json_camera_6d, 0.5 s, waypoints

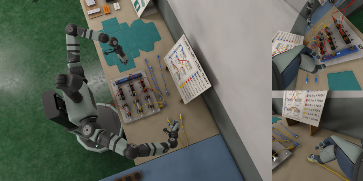R 256 231 1521, -34 -32 88, 86 -48 16, 13, tips 13 21 104, 12 57 105, 6 37 62, -8 34 55. L -96 -211 1592, 3 34 94, -72 -64 26, 13, tips 12 -22 104, 13 -57 106, 6 -37 62, -8 -34 55. Base. Camera 2408, -4 -34 -94
{"right": {"position": [0.256, 0.231, 1.521], "rotation": [-0.368, -0.817, -0.444, 0.864, -0.477, 0.160], "gripper": 0.013, "thumb": [0.013, 0.021, 0.104], "index": [0.012, 0.057, 0.105], "middle": [0.006, 0.037, 0.062], "ring": [-0.008, 0.034, 0.055]}, "left": {"position": [-0.096, -0.211, 1.592], "rotation": [-0.692, 0.685, -0.226, -0.721, -0.643, 0.259], "gripper": 0.013, "thumb": [0.012, -0.022, 0.104], "index": [0.013, -0.057, 0.106], "middle": [0.006, -0.037, 0.062], "ring": [-0.008, -0.034, 0.055]}, "base": [0.000, 0.000, 0.000]}

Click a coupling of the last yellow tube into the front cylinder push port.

{"right": {"position": [0.272, 0.254, 1.557], "rotation": [-0.366, -0.812, -0.454, 0.873, -0.469, 0.135], "gripper": 0.013, "thumb": [0.013, 0.021, 0.104], "index": [0.012, 0.057, 0.105], "middle": [0.005, 0.037, 0.062], "ring": [-0.008, 0.034, 0.055]}, "left": {"position": [-0.096, -0.211, 1.592], "rotation": [-0.693, 0.685, -0.226, -0.721, -0.643, 0.259], "gripper": 0.013, "thumb": [0.012, -0.022, 0.104], "index": [0.013, -0.058, 0.105], "middle": [0.005, -0.037, 0.062], "ring": [-0.008, -0.034, 0.055]}, "base": [0.000, 0.000, 0.000]}
